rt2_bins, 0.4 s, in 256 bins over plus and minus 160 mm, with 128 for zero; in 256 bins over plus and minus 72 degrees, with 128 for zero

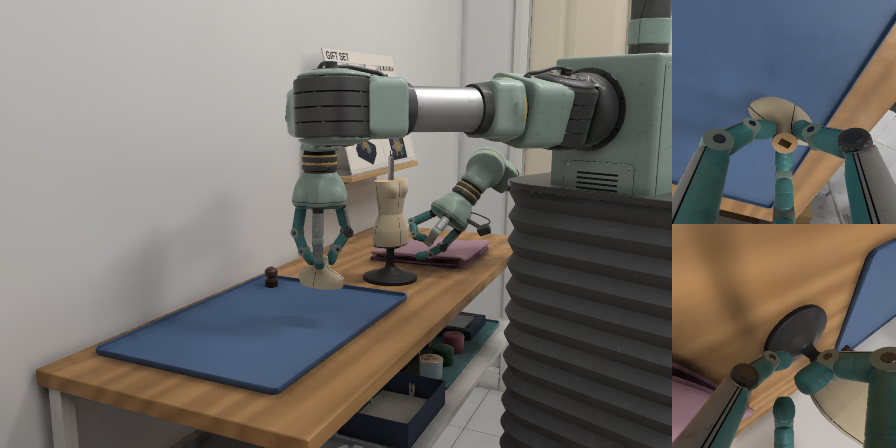R 456 73 890, 22 60 -77, 27 72 64, 10, tips 0 0 147, 16 10 108, -17 10 108. L 354 422 954, 0 0 -100, -21 -98 0, 20, tips 0 18 146, 15 -9 146, -16 -10 146. Base. Camera -539 1095 1228, 77 -61 -19, -62 -78 -1

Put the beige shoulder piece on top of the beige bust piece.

0 128 128 128 128 128 128 238 128 128 128 128 128 128 128 128 128 143 98 188 128 128 157 245 128 128 128 128 128 128 128 128 128 128 128 128
